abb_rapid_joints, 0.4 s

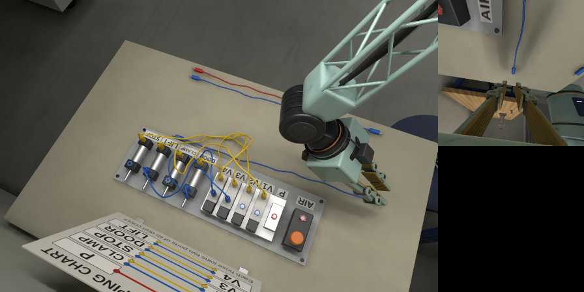R joints -40 52 98 29 70 18, 410 519 95, -71 -1 -70, 3 -100 -2, 27. Torso joints 145. Camera 647 814 839, 22 -31 -92, -90 -42 -8
MoveAbsJ [-40.1,52.0,98.3,28.5,70.3,18.2], vmax, fine, tool0;
g_MoveTo 26.7;
Set_torso [145.4];

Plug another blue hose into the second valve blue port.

MoveAbsJ [-41.7,54.9,98.3,27.2,67.7,17.1], vmax, fine, tool0;
